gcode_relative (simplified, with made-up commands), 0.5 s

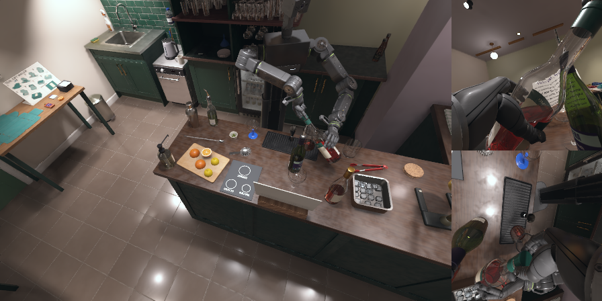R 593 24 318, 58 55 -60, -67 -9 -73, 26, tips 14 19 104, 20 56 105, 5 57 105, -9 36 47, -18 35 43. L 701 120 207, 55 -60 -59, -73 0 -68, 70, tips 13 5 104, 17 -82 106, 4 -74 107, -12 -74 103, -23 -79 90. Base. Camera 1430 -316 1141, -61 -8 -79, 0 99 -10

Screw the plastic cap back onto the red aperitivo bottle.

T1 G91 G1 X1.0 Y2.8 Z-2.3 A18.9 B25.6 C-20.3 S11.1
T1 M100 (middle) 0.1 1.2 1.3
T2 G91 G1 X0.0 Y0.0 Z0.0 A0.0 B0.0 C0.0 S55.4
